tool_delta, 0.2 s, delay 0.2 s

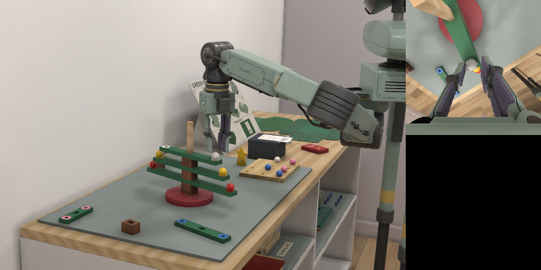R 43 398 1526, 1 100 0, 90 -1 43, 29. Base. Camera 585, 0 24 97, 100 -2 0

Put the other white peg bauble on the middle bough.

R551570500500500508504 B500500500
